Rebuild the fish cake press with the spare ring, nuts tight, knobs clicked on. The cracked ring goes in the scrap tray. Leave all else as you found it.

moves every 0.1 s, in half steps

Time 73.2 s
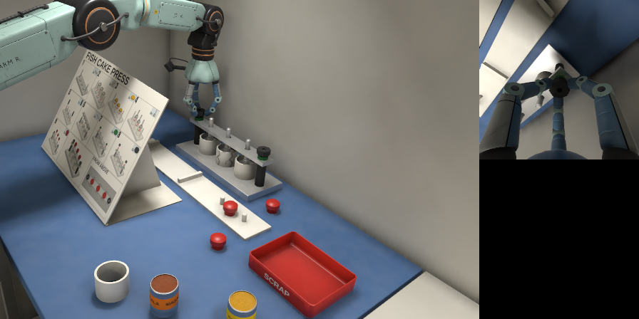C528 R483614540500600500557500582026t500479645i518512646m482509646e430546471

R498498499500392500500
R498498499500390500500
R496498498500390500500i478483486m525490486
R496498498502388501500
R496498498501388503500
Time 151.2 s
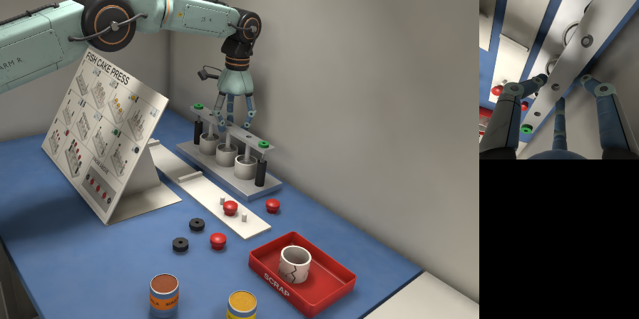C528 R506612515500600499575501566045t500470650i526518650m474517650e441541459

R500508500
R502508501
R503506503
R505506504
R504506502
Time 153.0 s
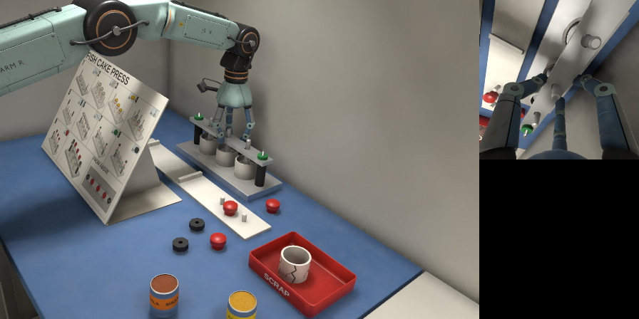C528 R506620515500600499575500566045t500470651i526517650m474517650e442544459

R500506500
R500504500
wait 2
Rt500506498i499497499m502496499
Rt500501500i499500500m500500501
R500502500t500498500i502501500m498501500
Rt500496500i504502500m496502500
Rt500492498i508503499m493503498
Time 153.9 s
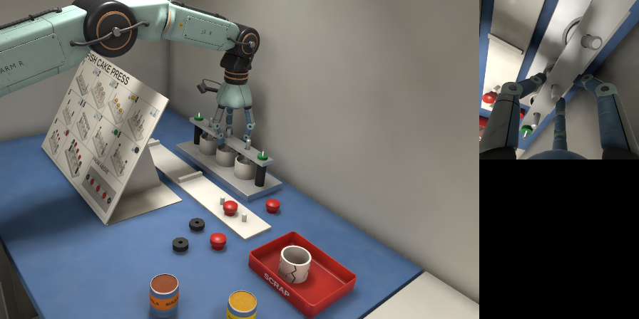C528 R506620515500600499575501566051t500467651i527519650m472519650e442544459

Rt500484496i516507497m484506496
R500494500t500488496i511504497m489504496
R500484500t500494498i506502498m494502498
R502462496t500501499i500499499m500500499
R503442488500496500500m501499500
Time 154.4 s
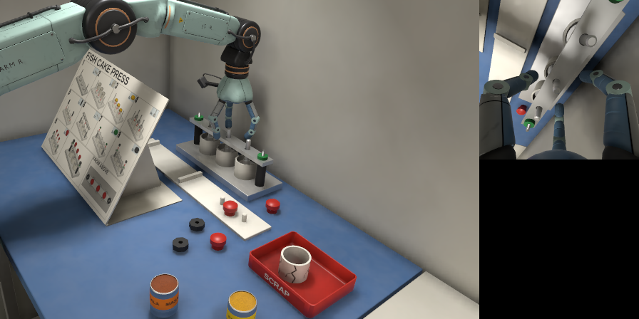C528 R507616515500600499575501566074t500455647i539523647m462523647e442543459

R504438458500484500500t500502500
R508450428502472501500i499499500m501499500
R511470403502464501500
R514494391499460502500
R515504385499456502500
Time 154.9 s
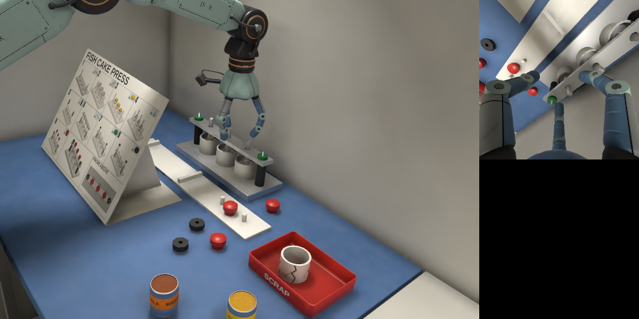C528 R510606491500600500551500586071t500457647i537522647m463522647e440523446

R513508384500456500500
R504512385500458500500
R490514386499456502500
R470514393499456502500
R452516400500458500500
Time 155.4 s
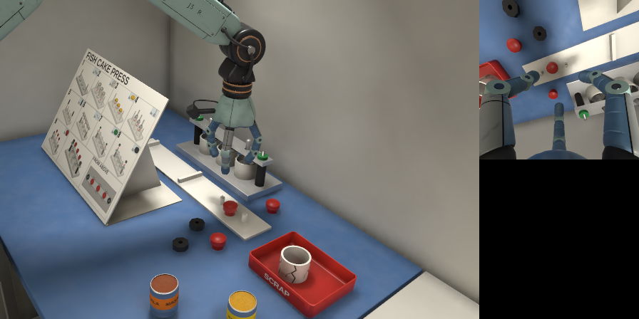C528 R506610460500600501512499599071t500457647i537522647m463522647e436508431

R440530415498460499500
R434548428497464501500
R449572449499474502500
R468590467500484500500
R485582485500492500500
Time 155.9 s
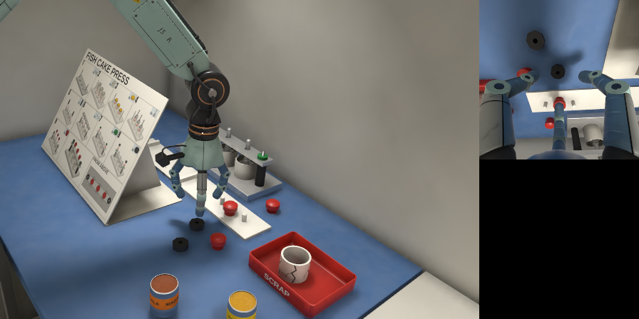C528 R493626446500600501487499599071t500457647i537522647m463522647e433503425

R495560496
R500532500
hold
hold
hold
hold
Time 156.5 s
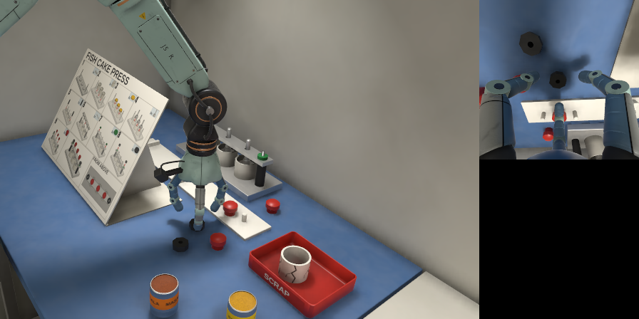C528 R493634445500600500486500599071t500457647i537522647m463522647e437507426

R501516498t500512500i490494500m510494500
R502532494
R502530496t500512500i489494500m511494500
R503520499498500499500t500513500i489493500m511494500
R500510500t500512500i489494500m511494500
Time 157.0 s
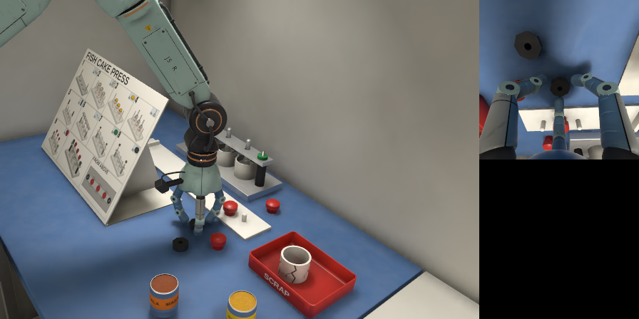C528 R493640444500600500486500599039t500473647i524514647m476514647e440510427

Rt500504499i497498499m503498499
Rt500505498i493496497m507496497
Rt500508497i489493495m511493495
Rt500512496i485491494m515491494
R500496500i486492494
